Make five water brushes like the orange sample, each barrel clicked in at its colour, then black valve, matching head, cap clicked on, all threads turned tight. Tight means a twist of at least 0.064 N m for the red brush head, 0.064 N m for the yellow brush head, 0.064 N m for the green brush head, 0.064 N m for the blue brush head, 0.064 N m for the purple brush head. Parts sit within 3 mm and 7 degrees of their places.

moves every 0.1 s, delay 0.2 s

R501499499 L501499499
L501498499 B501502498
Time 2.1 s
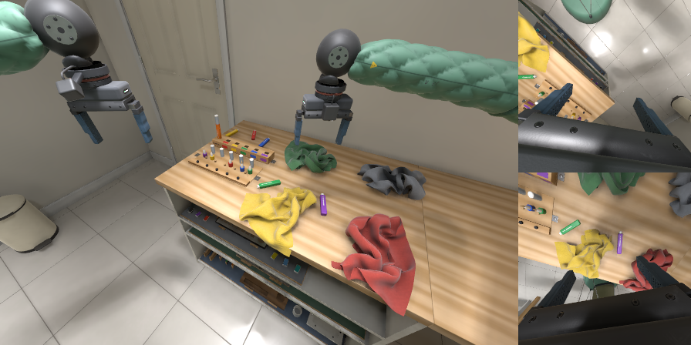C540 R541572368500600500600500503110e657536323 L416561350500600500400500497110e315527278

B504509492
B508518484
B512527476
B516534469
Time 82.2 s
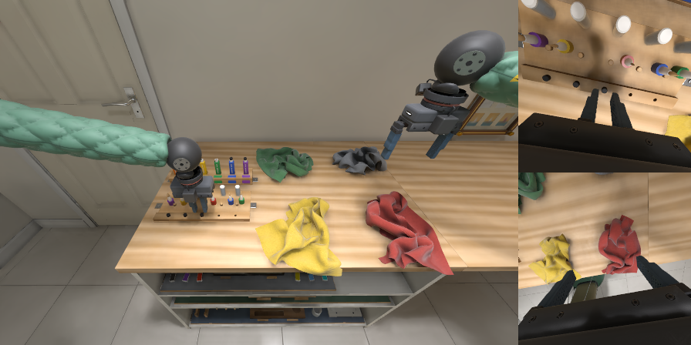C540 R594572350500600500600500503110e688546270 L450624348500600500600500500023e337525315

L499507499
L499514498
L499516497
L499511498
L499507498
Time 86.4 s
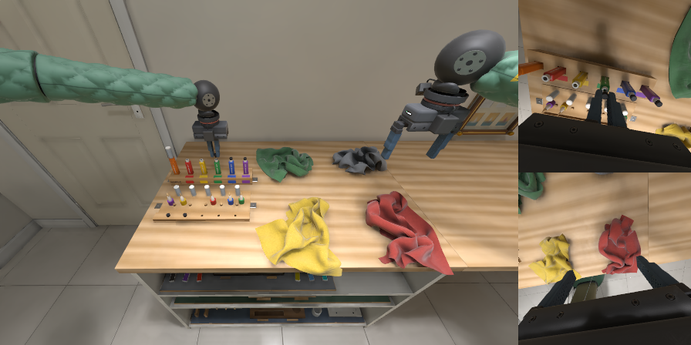C540 R594572349500600500600500503110e688546270 L457604396500600500600500500011e354518329

L499505499
hold
hold
L499500499500500499512
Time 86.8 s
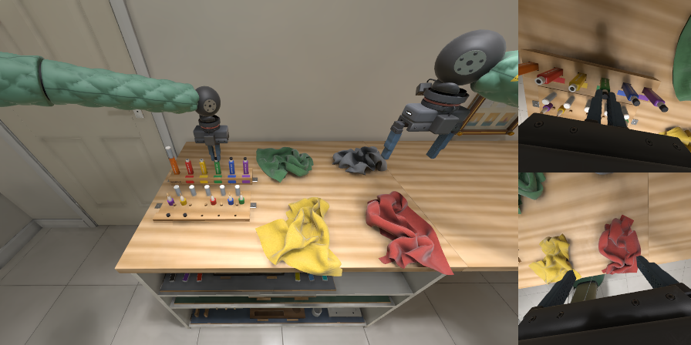C540 R594572349500600500600500503110e688546270 L457608396500600500600500500011e355519330

hold
hold
hold
L499493498
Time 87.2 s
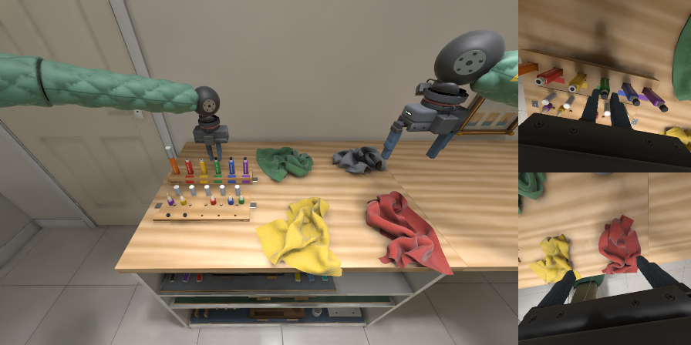C540 R594572349500600500600500503110e688546270 L457608396500600500600500500023e354519329

L499482497
L495479488
L488485474e489494488
L482494462e480497481
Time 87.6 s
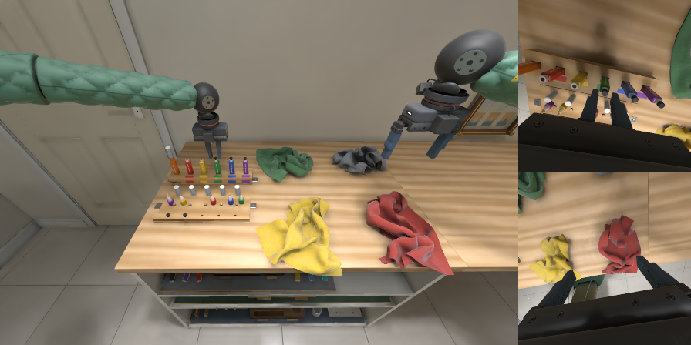C540 R594572349500600500600500503110e688546270 L457604395500600500600500500023e354518328

L479502455e476503478
L478510452500500500500e474508477
L478515451e473511476
L479518452e476513478
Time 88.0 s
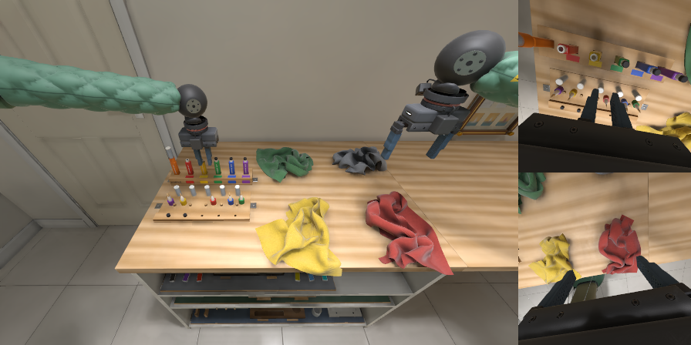C540 R594572349500600500600500503110e688546270 L450603380500600500600500500023e345516320

L479521453e478514478
L480523456
L481528458
L485528467
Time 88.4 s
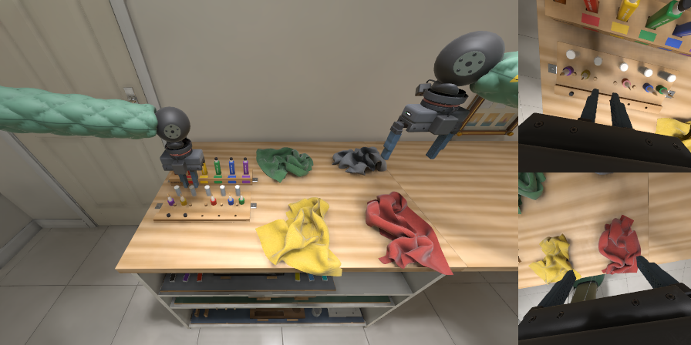C540 R594572350500600500600500503110e688546270 L442612360500600500600500500023e333521308

L491526479
L496518491
L499509497e503502505
hold
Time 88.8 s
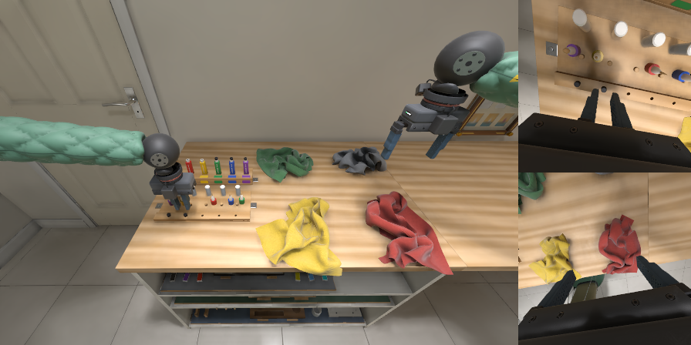C540 R594572350500600500600500503110e688546271 L437623349500600500600500500023e326529302

hold
hold
hold
hold
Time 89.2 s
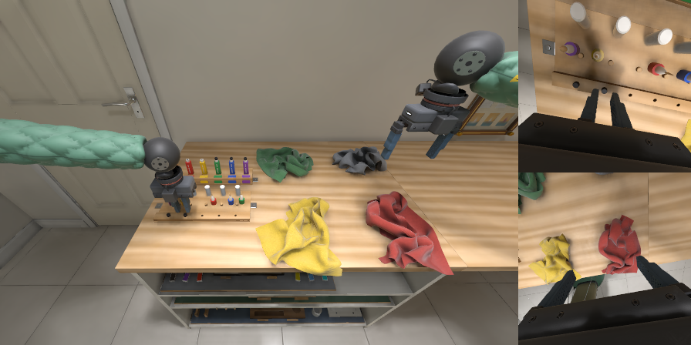C540 R594572350500600500600500503110e688546271 L437624348500600500600500500023e326529302

L499507498
L499514497
L499515497
L500512498
L500507499
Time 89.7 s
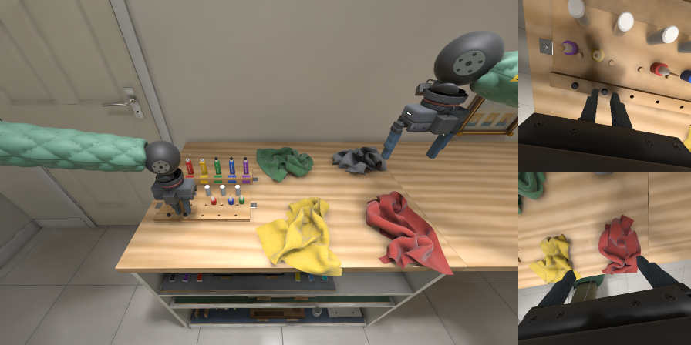C540 R594572350500600500600500503110e688546271 L436627348500600500600500500023e326530303

hold
L499499499
L499499499500500500478
hold
hold
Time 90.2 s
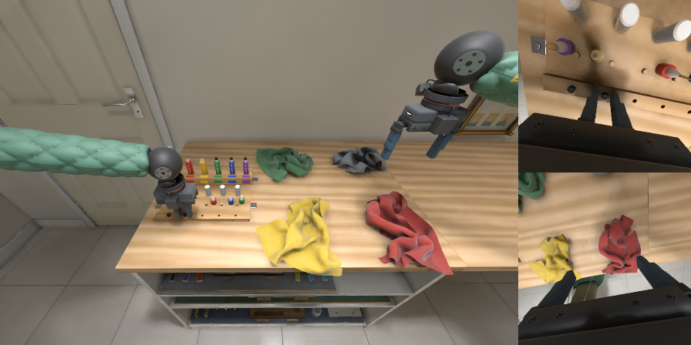C540 R594572350500600500600500503110e688546271 L437631348500600500600500500023e327532304

hold
hold
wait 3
L499488500
L500477503e503489500
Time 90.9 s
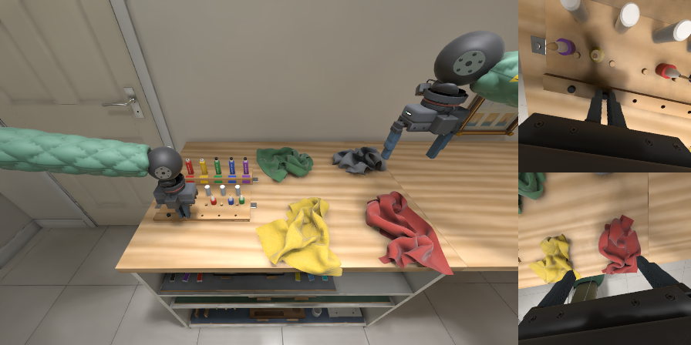C540 R594572350500600500600500503110e688546271 L437631348500600500600500500011e327532304

L502468513e506484503
L503465525e510484508
L504467535e513485513
L505470540e516486517
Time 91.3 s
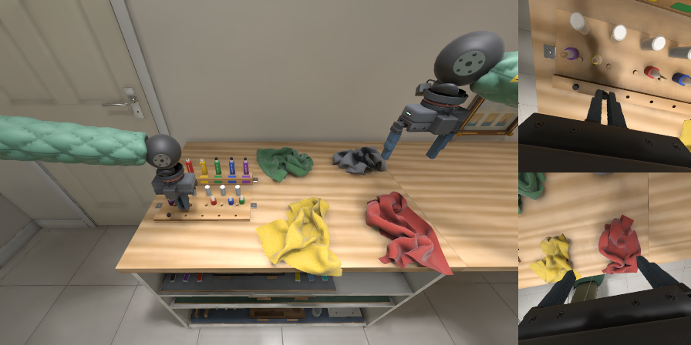C540 R594572350500600500600500503110e688546271 L437621352500600500600500500011e327528303

L505472542e518488519
L505475543e519490520
L505476544e520491521
L505477544e522492523
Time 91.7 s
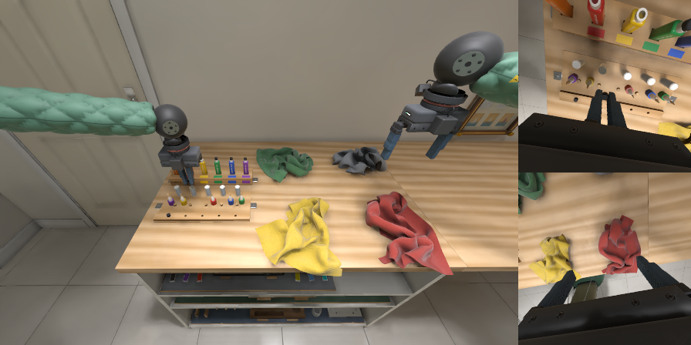C540 R594573350500600500600500503110e688546270 L440609369500600499600500500011e333522308

L506480544e523494524
L505484543e523496523
L504492533e518500519
L502496523e515502516
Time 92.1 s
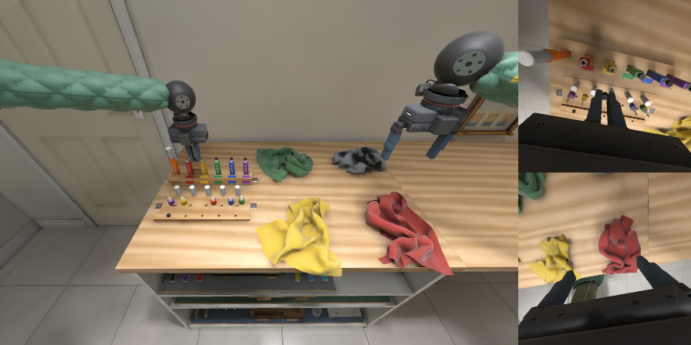C540 R594573350500600500600500503110e688546270 L442601388500600499600500500011e340518316

L500499511
hold
hold
hold
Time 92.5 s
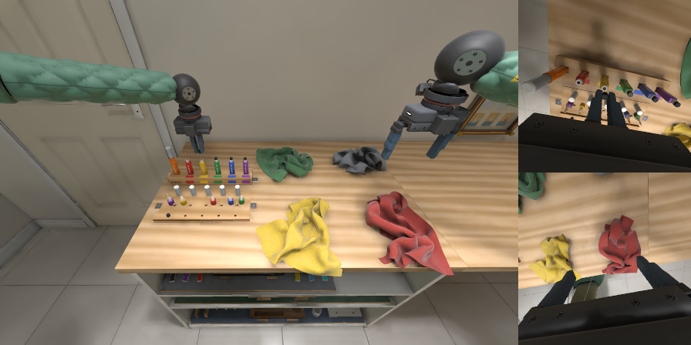C540 R594572349500600500600500503110e688546270 L443599397500600500600500500011e345517320

hold
hold
hold
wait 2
L499507498
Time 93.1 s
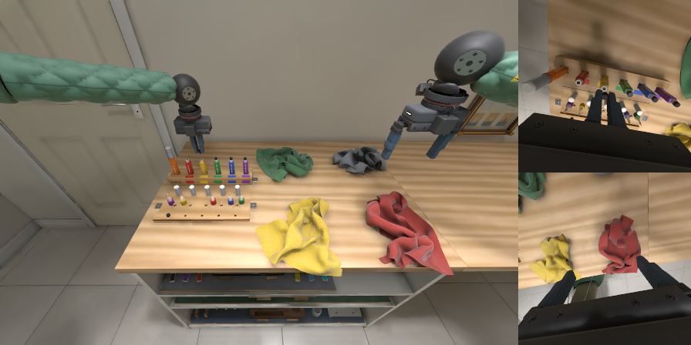C540 R594572349500600500600500503110e688546270 L443599397500600500600500500011e345517320

L499515497
L499517497
L499513498
L500509499
L500507499e505503506
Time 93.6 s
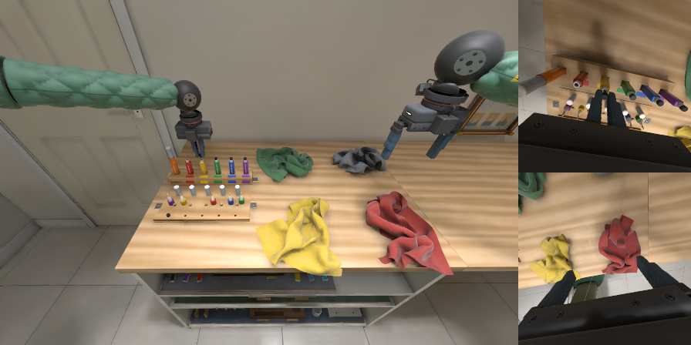C540 R594572349500600500600500503110e688546270 L443604396500600500600500500011e345520321

hold
L499500499
hold
hold
